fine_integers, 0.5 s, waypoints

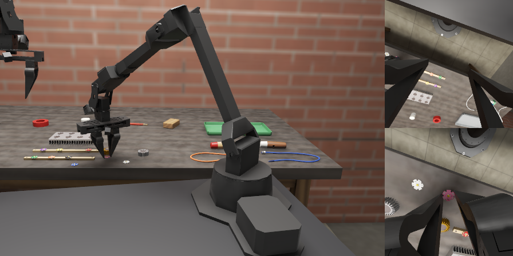R 397 -168 31, 0 -1 -100, -44 90 -1, 19. L 290 39 238, -5 4 -100, -3 100 4, 66. Camera -535 -228 392, 94 -20 -29, -20 -98 3
39689,-16789,3143,-7061,30604,-149,1924,28960,3891,23790,494,-30917,-653,6600

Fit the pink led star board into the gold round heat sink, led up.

45630,-16772,6017,-8988,30005,-5,1770,28942,3882,23794,493,-30922,-657,6600
